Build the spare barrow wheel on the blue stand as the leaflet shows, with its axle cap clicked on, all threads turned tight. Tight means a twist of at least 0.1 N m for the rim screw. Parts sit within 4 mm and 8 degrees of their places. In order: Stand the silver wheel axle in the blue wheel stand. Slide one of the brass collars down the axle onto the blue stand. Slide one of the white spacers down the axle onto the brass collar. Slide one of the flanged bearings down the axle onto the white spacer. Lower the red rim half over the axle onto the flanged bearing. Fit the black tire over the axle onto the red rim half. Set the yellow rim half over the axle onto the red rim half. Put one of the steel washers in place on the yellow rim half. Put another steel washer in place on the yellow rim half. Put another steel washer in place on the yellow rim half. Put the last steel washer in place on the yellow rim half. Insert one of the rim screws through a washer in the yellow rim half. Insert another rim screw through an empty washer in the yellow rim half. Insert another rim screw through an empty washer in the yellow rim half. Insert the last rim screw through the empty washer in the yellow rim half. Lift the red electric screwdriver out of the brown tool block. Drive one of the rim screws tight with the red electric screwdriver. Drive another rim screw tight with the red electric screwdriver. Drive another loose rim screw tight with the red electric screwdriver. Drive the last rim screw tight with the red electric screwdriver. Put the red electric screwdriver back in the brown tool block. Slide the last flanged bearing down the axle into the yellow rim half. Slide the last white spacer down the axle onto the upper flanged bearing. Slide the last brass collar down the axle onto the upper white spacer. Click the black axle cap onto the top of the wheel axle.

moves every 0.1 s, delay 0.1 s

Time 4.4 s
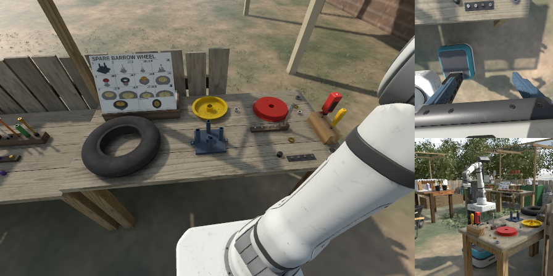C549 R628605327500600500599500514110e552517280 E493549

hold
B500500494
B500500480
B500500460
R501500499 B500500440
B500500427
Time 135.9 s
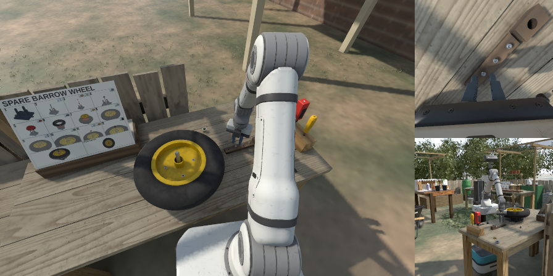C549 R537679394500600500591500459023e536544339 E493549

R500500500
hold
R500505500
R499510499
R499513500
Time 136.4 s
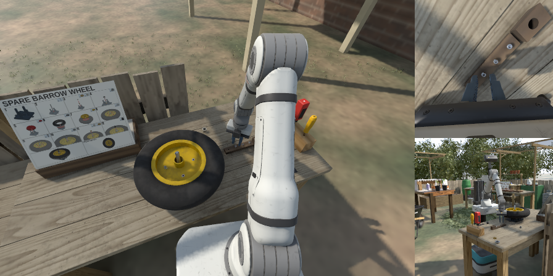C549 R537680394500600500591500459023e536545340 E493549

R500513500
R500511500
R500508500
R500505500
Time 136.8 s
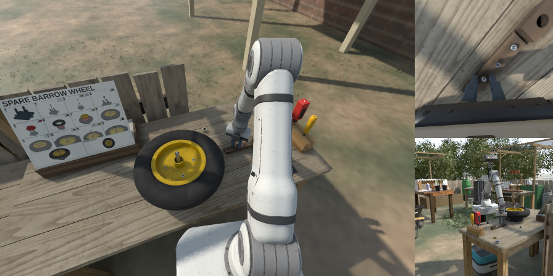C549 R537685394500600500591500459023e536548342 E493549

hold
hold
R500499500500500500486
hold
hold
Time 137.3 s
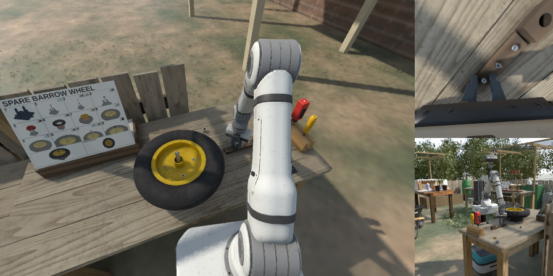C549 R537686394500600500591500459023e536549343 E493549

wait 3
R500500500500500500497
hold
hold
R500491499
R500482499
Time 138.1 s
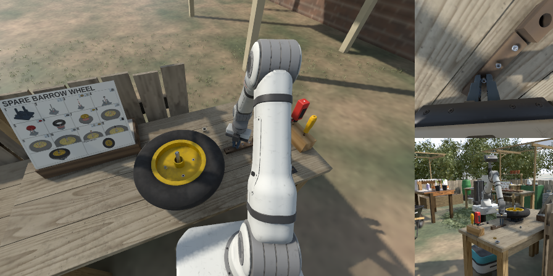C549 R537686394500600500591500459010e536549343 E493549

R500473498
R499467496
R496457491
R493450484
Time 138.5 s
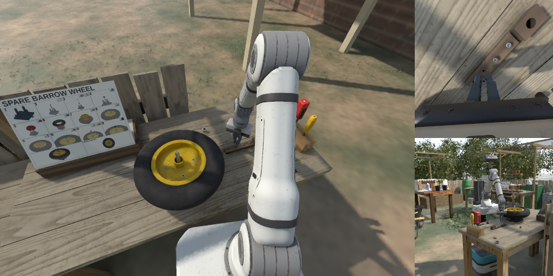C549 R536675394500600500591500459010e535542336 E493549

R488450475
R483454467
R478462461
R473469457
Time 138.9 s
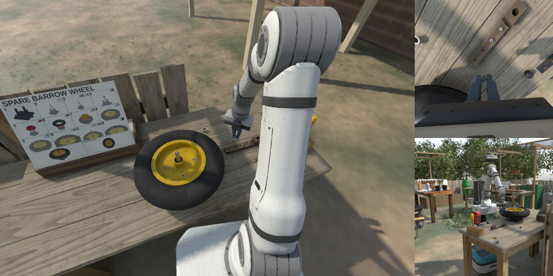C549 R531654384500600500591500459010e533528318 E493549

R467477456
R462483457
R458489459
R455493461
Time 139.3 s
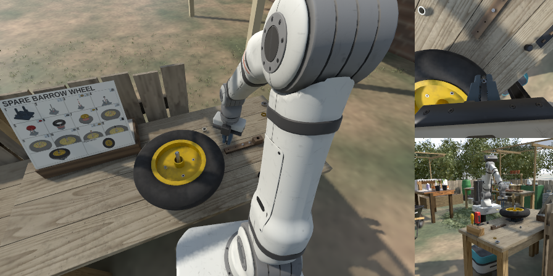C549 R518643365500600500591500459010e529520298 E493549

R451497464
R448501468
R447508473
R448515478
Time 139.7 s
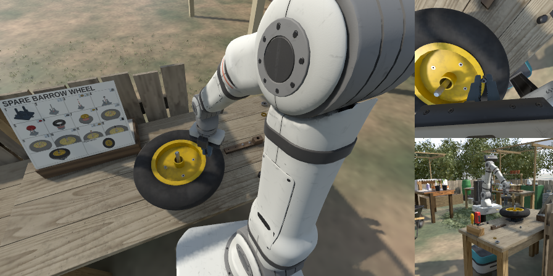C549 R497641349500600500591500459010e525517288 E493549

R456524484
R467530490
R481528495
R491520499
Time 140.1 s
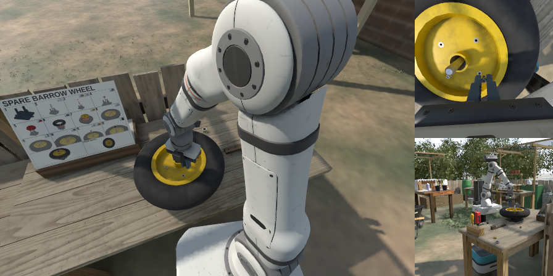C549 R479650341501600500591499459010e515520293 E493549

R497510500
hold
hold
R500500500
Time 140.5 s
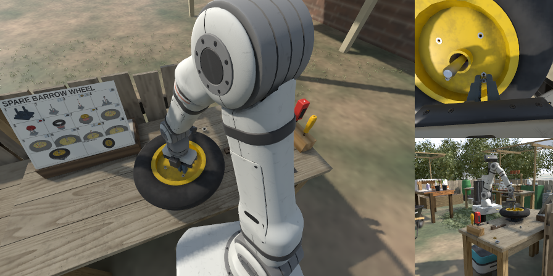C549 R477656340500600500591500459010e511522297 E493549

hold
R499502499
R498503498
R498504498
R499504498
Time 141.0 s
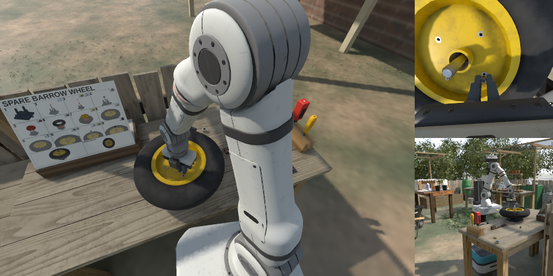C549 R476657340500600500591500459010e511522297 E493549

R500504498
R500504499
R500504500
R500504500
